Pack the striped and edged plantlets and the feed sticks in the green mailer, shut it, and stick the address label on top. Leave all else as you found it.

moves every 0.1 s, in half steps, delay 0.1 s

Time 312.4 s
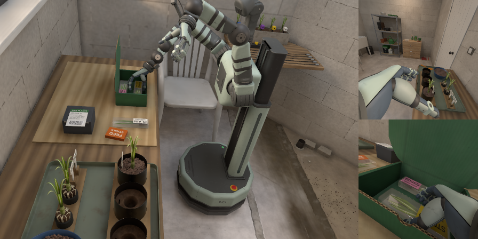C538 R471714581504585447400500493057t513504604i517574606m503573605r490574602e532641660 L503609489428559464451494587081t513510603i518411604m503411605r489410602e578609544

R502434502
R501420506500502502500
R498422518501506510500
R494432531502510518500
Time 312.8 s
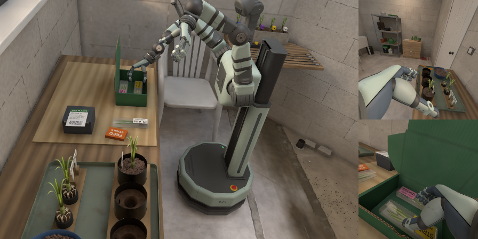C538 R470698583500585447400496495056t513505604i517574606m503573605r490574602e538633661 L503609489428559464451494587081t513510603i518411604m503411605r489410602e578609544

R490446546503514524500
R489458556504518528500
R488466562502518530500e523494535
R488472566502518532500e521502540
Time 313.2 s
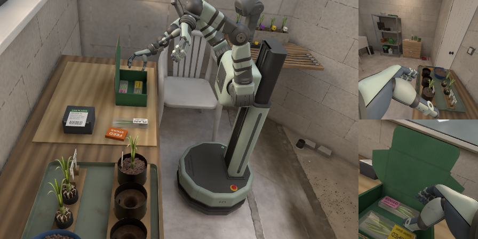C538 R467688595476584451403476506056t513505604i517574606m503573605r490574602e544629668 L503609489428559464451494587081t513510603i518411604m503411605r489410602e578609544

R487478572502518532500
R488484576502518530500
R484490579500518530500
R480498581498518533500
